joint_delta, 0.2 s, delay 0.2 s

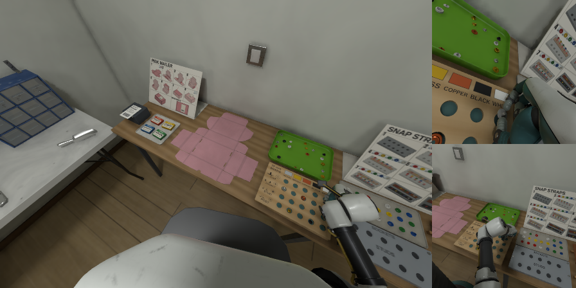R joints -20 38 112 5 -63 55, 354 -435 834, 1 0 -100, 83 -56 0, 6, tips 18 32 107, 18 60 108, 6 44 64, -10 42 58, -21 41 52. Torso joints 404. Base. Camera 66 10 1498, 58 13 -80, 20 -98 -1

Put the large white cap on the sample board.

R483500489494525508494t500504498i501495498m500500500r500500500l500500500 B500500500
